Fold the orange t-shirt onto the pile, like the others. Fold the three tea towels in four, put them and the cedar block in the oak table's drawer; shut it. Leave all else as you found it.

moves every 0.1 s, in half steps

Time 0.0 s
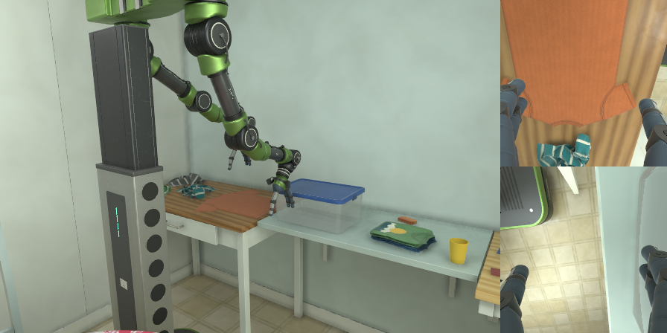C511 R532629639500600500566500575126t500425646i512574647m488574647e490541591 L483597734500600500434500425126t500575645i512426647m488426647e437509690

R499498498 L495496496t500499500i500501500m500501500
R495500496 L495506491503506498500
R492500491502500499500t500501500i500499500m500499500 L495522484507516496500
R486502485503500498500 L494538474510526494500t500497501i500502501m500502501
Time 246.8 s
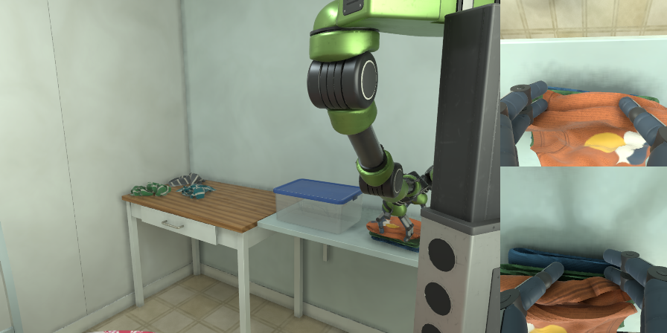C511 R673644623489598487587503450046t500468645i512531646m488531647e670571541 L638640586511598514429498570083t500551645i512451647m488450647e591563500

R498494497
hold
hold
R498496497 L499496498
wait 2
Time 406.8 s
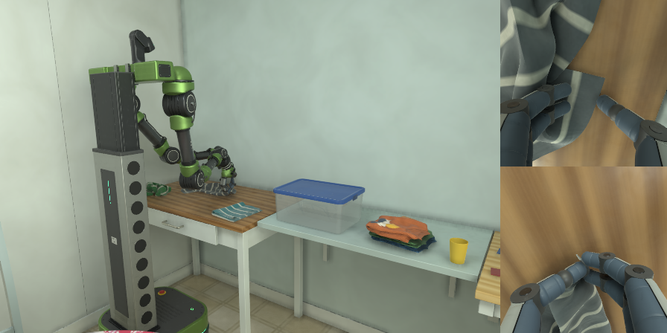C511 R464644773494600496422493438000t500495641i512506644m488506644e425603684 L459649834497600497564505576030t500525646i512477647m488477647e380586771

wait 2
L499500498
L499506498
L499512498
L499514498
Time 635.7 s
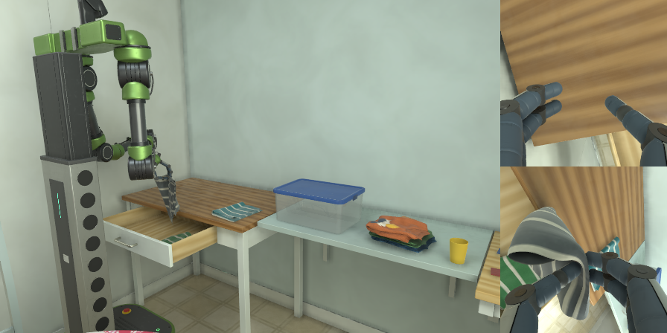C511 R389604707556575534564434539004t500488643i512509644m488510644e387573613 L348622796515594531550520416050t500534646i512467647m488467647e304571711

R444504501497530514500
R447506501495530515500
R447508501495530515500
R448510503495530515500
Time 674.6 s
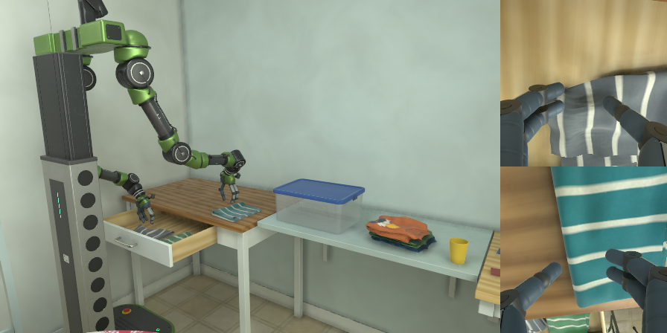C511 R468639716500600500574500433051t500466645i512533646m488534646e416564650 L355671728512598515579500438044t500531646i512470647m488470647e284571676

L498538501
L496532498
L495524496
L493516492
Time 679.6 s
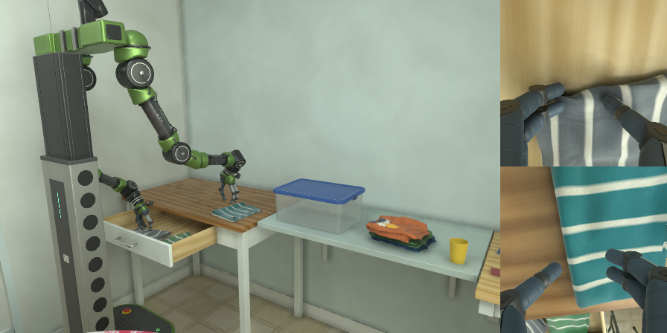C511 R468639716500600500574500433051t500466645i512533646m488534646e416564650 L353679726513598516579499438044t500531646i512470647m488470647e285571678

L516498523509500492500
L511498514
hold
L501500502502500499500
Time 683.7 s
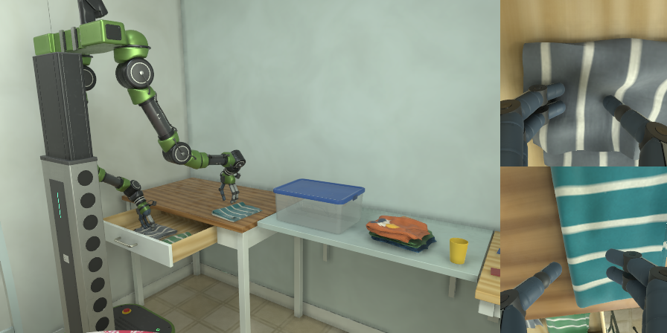C511 R468639716500600500574500433051t500466645i512533646m488534646e416564650 L355680729514598517571503430043t500531646i512470646m488472646e289572682

hold
Lm500493502
Lm500492502
L498498501
L500490500
L500478500m500492502
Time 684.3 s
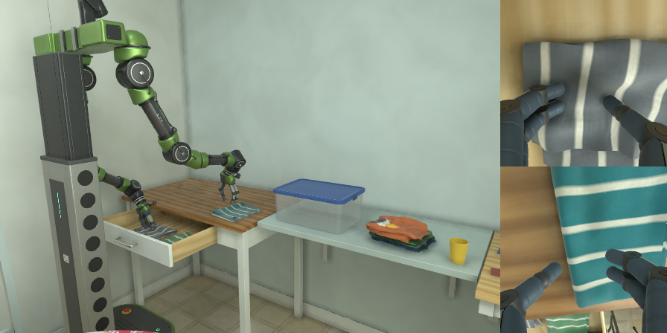C511 R468639716500600500574500433051t500466645i512533646m488534646e416564650 L355680729513598517571503429044t500531646i512470646m488470647e289572681

L499466498
L497450499m500501499
L497438499m500505498
L497432499
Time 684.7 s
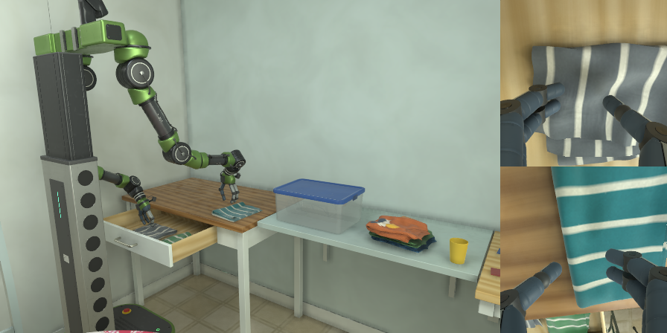C511 R468639716500600500574500433051t500466645i512533646m488534646e416564650 L355673729514597517571502429046t500531646i512470646m488466647e286572678

L499432498m500504499
L499440498m500502500
L500452500
hold
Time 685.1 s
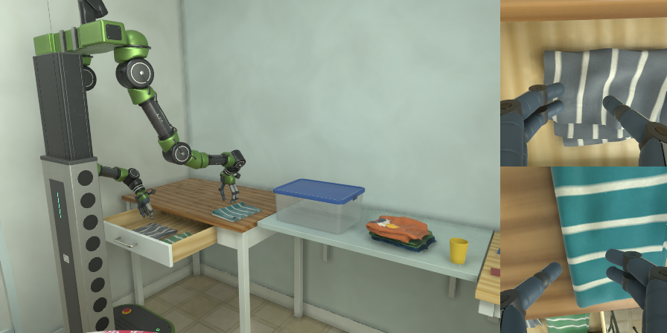C511 R468639716500600500574500433051t500466645i512533646m488534646e416564650 L355663729514597517571502429044t500531646i512470646m488470647e282570674

L499486498
hold
hold
hold
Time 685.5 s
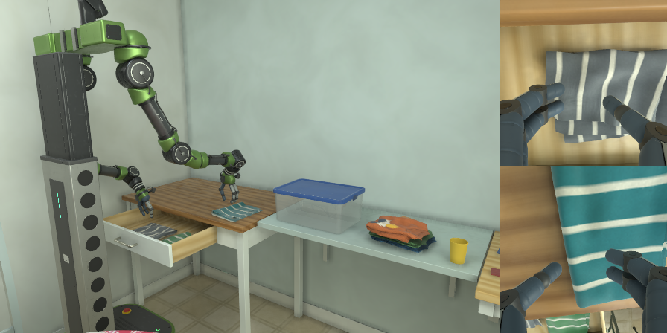C511 R468639716500600500574500433051t500466645i512533646m488534646e416564650 L355661729514598517571502429044t500531646i512470646m488470647e282570674

L485518498495498503500t500499500
L471536494492498507500t500494498i500504499m500505499
L462548490487496510500t500496500i500503500m500504500
L461550489486496511500t500494498i500504499m500505499
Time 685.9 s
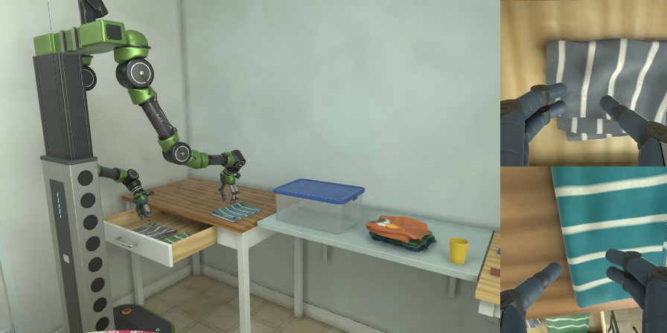C511 R468639716500600500574500433051t500466645i512533646m488534646e416564650 L351667728510599513572501430037t500527645i512473646m488473646e284571674

L463548489486496511500t500487497i500510498m500510498
L469544491487496510500t500500501i500501500m500501500
L473540490491496508500t500495500i500504500m500504500
L477538488t500504502i500499502m500499501
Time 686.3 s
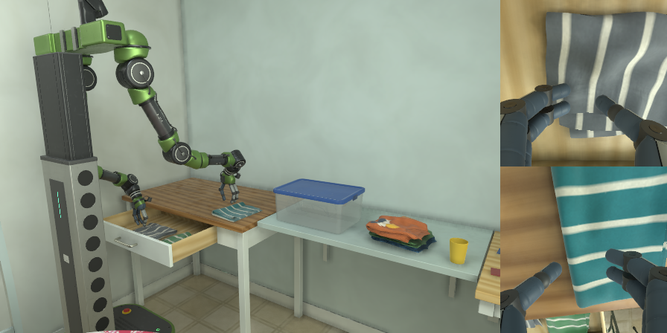C511 R468639716500600500574500433051t500466645i512533646m488534646e416564650 L346674727505600506573500432027t500522645i512477646m488478646e287571677

L482534490t500497499i500502500m500502500
L488530491t500503501i500500501m500499501
L492522495
L495518496
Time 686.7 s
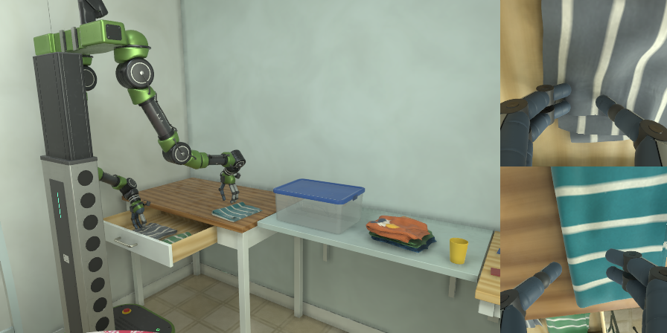C511 R468639716500600500574500433051t500466645i512533646m488534646e416564650 L344679725504600505573501432029t500523645i512477647m488477647e288572678

L497512499
L497508499
hold
L499502498
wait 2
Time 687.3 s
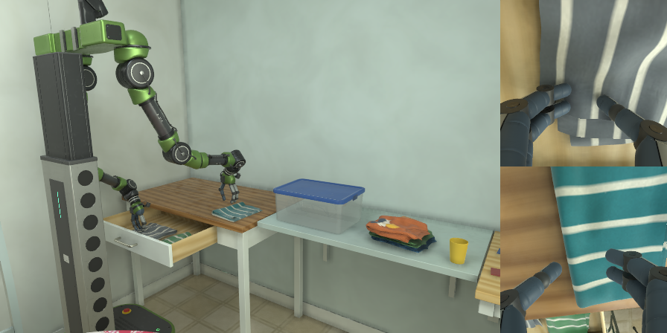C511 R468639716500600500574500433051t500466645i512533646m488534646e416564650 L344680725504600506573501432030t500524646i512477647m488478647e289572678

Lm500499500
hold
Li500499500
hold
Lt500496499i500503499m500502499
Lt500490497i500508498m500507498
Lt500485495i500512497m500512497
Lt500486495i500512497m500512497
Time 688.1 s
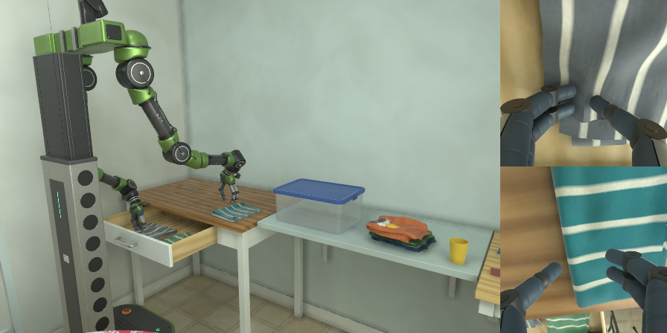C511 R468639716500600500574500433051t500466645i512533646m488534646e416564650 L343681725504600505573501432011t500513642i512485645m488485644e289572678

L500500500t500490496i500509497m500510497
Lt500495499i500505499m500505499
Lt500497500i500505500m500504500
Lt500499501i500502501m500502501
Lt500495499i500506499m500505499
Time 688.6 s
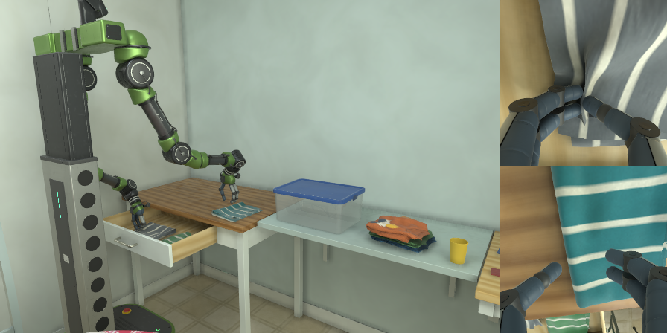C511 R468639716500600500574500433051t500466645i512533646m488534646e416564650 L344681725504600505573501432000t500507641i512491644m488491644e289572679

Lt500496499i500505499m500504499
Lt500493498i500507498m500506498
Lm500507498
Lt500492497i500508497
hold
Lm500508497
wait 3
Li500509497
hold
L497498499
L497492499t500491496
L499486498
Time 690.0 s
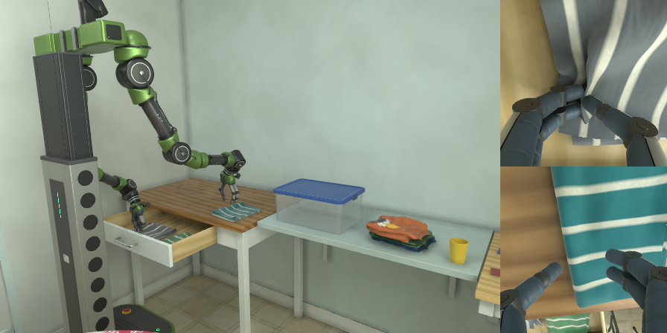C511 R468639716500600500574500433051t500466645i512533646m488534646e416564650 L343680725504600505573501432000t500507642i512491645m488492645e289572678

L498480497
L497476495
L494474494
L495478496
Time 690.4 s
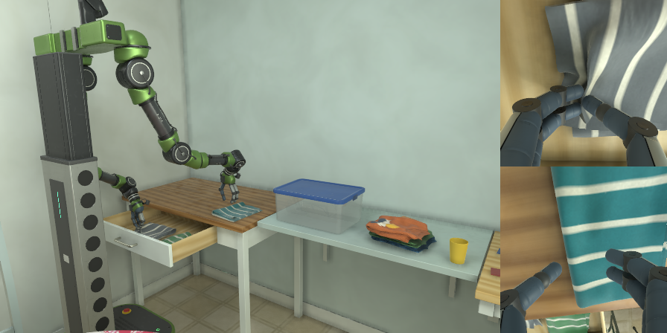C511 R468639716500600500574500433051t500466645i512533646m488534646e416564650 L343676725504600505573501432000t500507642i512491645m488492645e287571676

L496486498
hold
hold
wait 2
L497498495
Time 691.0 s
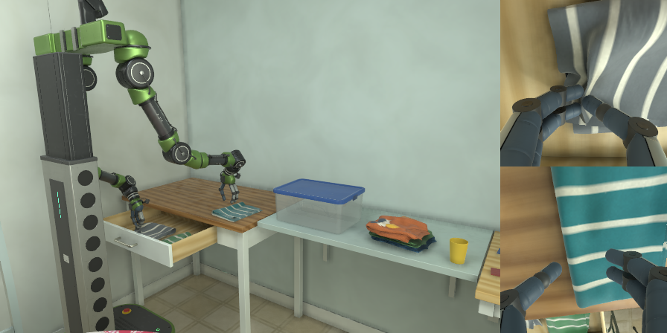C511 R468639716500600500574500433051t500466645i512533646m488534646e416564650 L343675725504600505573501432000t500507642i512491645m488492645e286571675

L492496491
L489494486
L485492483
L484494481
